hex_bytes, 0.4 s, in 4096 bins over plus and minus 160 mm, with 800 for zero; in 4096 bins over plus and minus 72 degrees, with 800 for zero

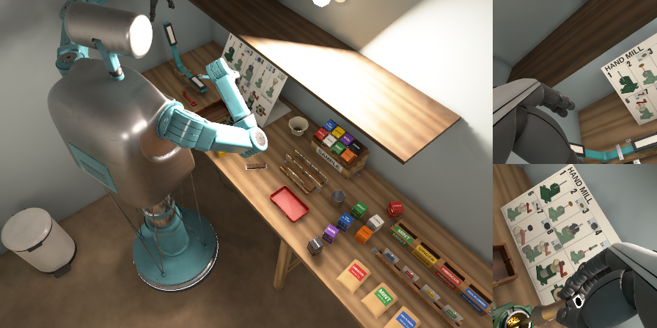R -65 1006 1099, 6 100 -2, 42 0 91, 9, tips 15 32 124, 24 55 125, 6 57 125. L -348 794 1348, 0 100 0, -56 0 -83, 96, tips 15 12 123, 21 -106 124, 4 -106 125. Base. Camera 2069, -1 81 59, 100 1 0

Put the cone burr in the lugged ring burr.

809801874800800800FFF800800800800800800800800800800800800800800800000800800800800800800800800800800800800
